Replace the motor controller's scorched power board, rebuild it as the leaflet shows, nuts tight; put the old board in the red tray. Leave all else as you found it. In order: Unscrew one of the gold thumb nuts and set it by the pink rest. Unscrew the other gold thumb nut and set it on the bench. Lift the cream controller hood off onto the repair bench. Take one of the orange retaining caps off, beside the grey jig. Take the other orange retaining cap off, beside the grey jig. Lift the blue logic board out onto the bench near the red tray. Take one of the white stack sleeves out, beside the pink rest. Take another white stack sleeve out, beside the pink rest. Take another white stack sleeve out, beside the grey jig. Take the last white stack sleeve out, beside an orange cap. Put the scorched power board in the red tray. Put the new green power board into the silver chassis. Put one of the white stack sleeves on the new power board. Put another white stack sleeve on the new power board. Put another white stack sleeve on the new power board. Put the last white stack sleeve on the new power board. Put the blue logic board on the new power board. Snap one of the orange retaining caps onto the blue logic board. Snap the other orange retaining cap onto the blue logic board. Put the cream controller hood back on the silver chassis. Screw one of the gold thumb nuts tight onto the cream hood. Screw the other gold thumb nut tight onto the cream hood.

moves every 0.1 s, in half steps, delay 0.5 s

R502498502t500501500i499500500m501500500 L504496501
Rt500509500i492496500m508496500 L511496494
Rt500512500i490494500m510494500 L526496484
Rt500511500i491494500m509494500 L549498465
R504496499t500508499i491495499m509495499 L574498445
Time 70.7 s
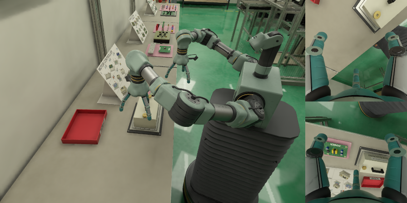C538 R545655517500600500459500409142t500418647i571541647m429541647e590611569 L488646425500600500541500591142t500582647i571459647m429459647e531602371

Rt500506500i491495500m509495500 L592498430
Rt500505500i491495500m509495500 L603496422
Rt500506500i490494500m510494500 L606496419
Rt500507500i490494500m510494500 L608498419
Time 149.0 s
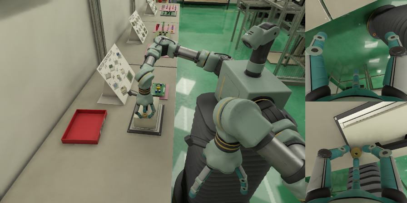C538 R493681453500600500587500549037t500473646i523513646m477513646e517607518 L547630328500600500493500600142t500582647i571459647m429459647e598601289

R502498502500640500500
R502498502500640500500
R502498502500640500500
R500498502500640502500
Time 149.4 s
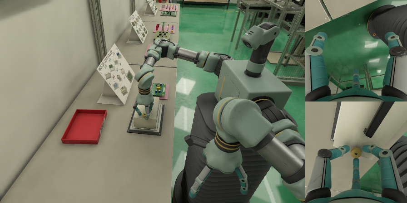C538 R493680453500600500595500469037t500473646i523513646m477513646e516610519 L547630328500600500493500600142t500582647i571459647m429459647e598601289

R500498502500632502500
R502498502500594500500
R502498502498552500500
hold
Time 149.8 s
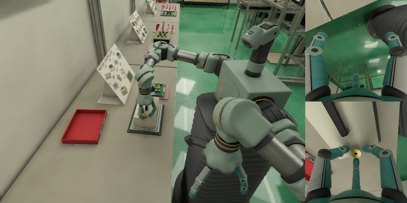C538 R493680453500600500543500410037t500473646i523513646m477513646e516615520 L547630328500600500493500600142t500582647i571459647m429459647e598601289

hold
hold
hold
Rt500508500i496498500m504498500
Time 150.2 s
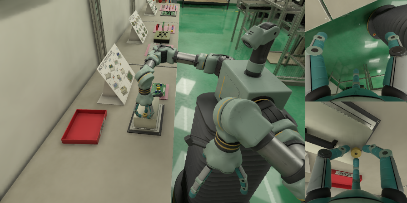C538 R493680453500600500475500403037t500473646i523513646m477513646e516620520 L547630328500600500493500600142t500582647i571459647m429459647e598601289

Rt500510500
Rt500504500i496498500m504497500
Ri496497500m504497500
Rt500499500i496497500m504497500
Rt500501500i500499500m501500500
Rt500510496i490494494m511494494
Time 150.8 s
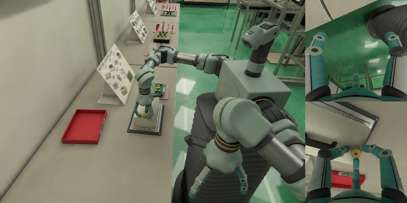C538 R493681453500600500471500404035t500475646i522513646m478513647e516621520 L547630328500600500493500600142t500582647i571459647m429459647e598601289

Rt500518491i479488487m521488487
Rt500523487i473485481m527485481
Rt500522488
R502496502500476500500t500521489i474486483
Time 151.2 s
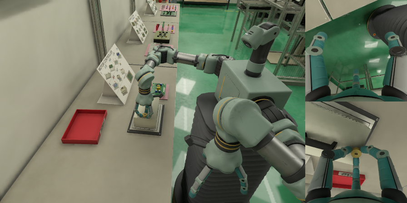C538 R493681453500600500471500404025t500479647i518510647m482510647e516621520 L547630328500600500493500600142t500582647i571459647m429459647e598601289

R502496502500432500500m525485483
R502496502500390500500
R502496502500368500500
R502496502500360500500
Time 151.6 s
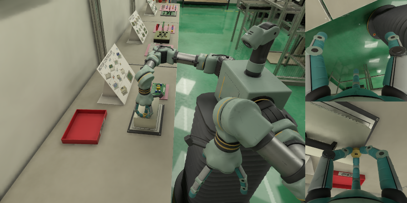C538 R493681453500600500472500404020t500482645i516509645m485509645e516621520 L547630328500600500493500600142t500582647i571459647m429459647e598601289

R502496502500360500500
R502496502500358502500i477484483m527487482
R502496502500358502500
R502496502500358500500
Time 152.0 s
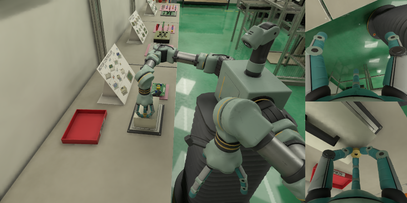C538 R493681453500600500511500401020t500482645i515510645m484508645e516619520 L547630328500600500493500600142t500582647i571459647m429459647e598601289

R502496502500360500500
R502496502500360500500
R502496502500360500500
R502496502500358500500
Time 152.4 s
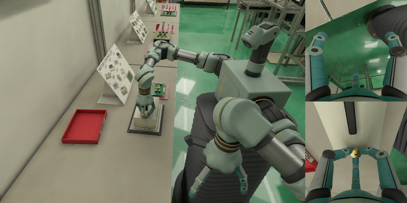C538 R493681453500600500580500440020t500482645i515510645m484508645e516614520 L547630328500600500493500600142t500582647i571459647m429459647e598601289

R502496502500358500500
R502496502500358500500
R502496502500358500500
R502496502500360500500i477484484m527488483
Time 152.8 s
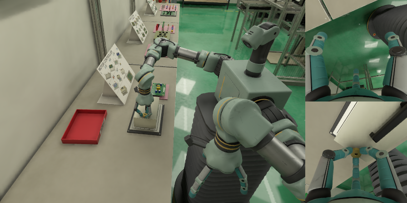C538 R493681453500600500598500518020t500482645i515510645m484508645e516610519 L547630328500600500493500600142t500582647i571459647m429459647e598601289

R502496502500360500500
R502496502500360500500
R502496502500358500500
R502496502500358500500
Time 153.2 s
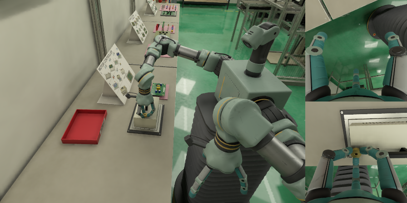C538 R493681453500600500554500584020t500482645i515510645m484508645e517606518 L547630328500600500493500600142t500582647i571459647m429459647e598601289

R502496502498358500500
R502496502500358500500
R502496502500358500500
R502496502500358500500
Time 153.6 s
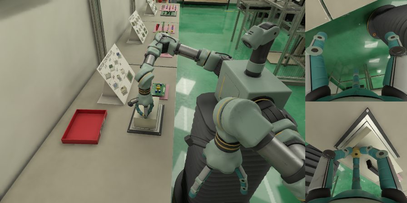C538 R493681453500600500475500597020t500482645i516509645m485509645e517602517 L547630328500600500493500600142t500582647i571459647m429459647e598601289

R502496502500360500500
R502496502500384500500
R502496502500428500500
R502498502500468500500
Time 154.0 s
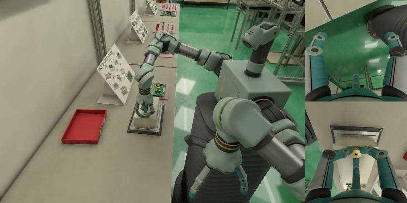C538 R493681453500600500412500547020t500482645i516509645m485509645e517600516 L547630328500600500493500600142t500582647i571459647m429459647e598601289

hold
hold
hold
R502496502t500511495i487491493m514493493
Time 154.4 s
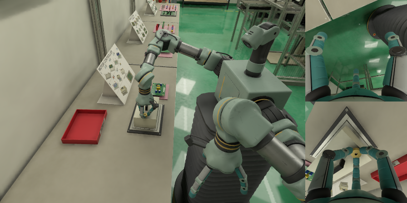C538 R493681453500600500403500474020t500482645i516509645m485509645e518598515 L547630328500600500493500600142t500582647i571459647m429459647e598601289

R502496502500502500500t500499500i499500500m501500500
Rt500499500i501501500m499501500
R502496502500510500500t500498500i502501500m498501500
R503496504500548500500t500497499i503501499m498502499
R503498504498592500500t500495500i504502500m496503500
R503498504498624500500t500495500i504502500m496503500
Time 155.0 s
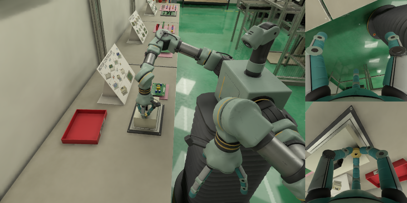C538 R493681453500600500406500467021t500482646i516509646m484509646e518597515 L547630328500600500493500600142t500582647i571459647m429459647e598601289

R502498502498636500500t500496501i504502501m496502501
R500498502500640500500e498508500
R500498502500640500500
R502498502500640500500
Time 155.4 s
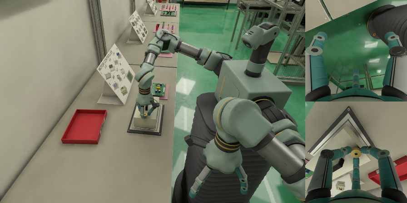C538 R493680453500600501402500480027t500478645i519511645m481511646e518597515 L547630328500600500493500600142t500582647i571459647m429459647e598601289

R502498502500640500500
R503498504500642500500
R503498504500642500500
R502496502500640500500
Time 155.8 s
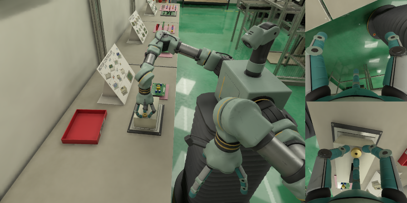C538 R493680453500600500417500555037t500474646i523513646m477514646e517599516 L547630328500600500493500600142t500582647i571459647m429459647e598601289

R502498502500640500500
R502498502500640502500
R502498502500640502500
R502498502500640500500
